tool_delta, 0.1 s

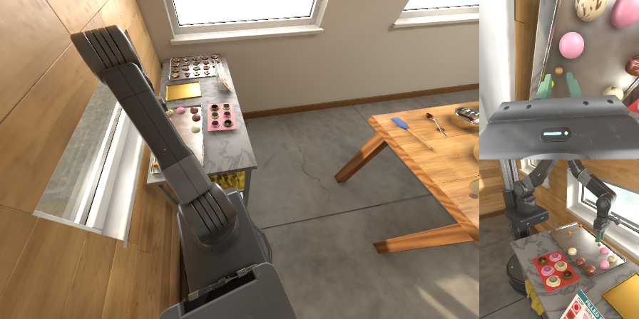R -418 634 673, 0 100 0, 86 0 51, 30. Base. Camera 692, 0 83 56, 100 0 0

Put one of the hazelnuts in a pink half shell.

R501500506500500500500 B500500500
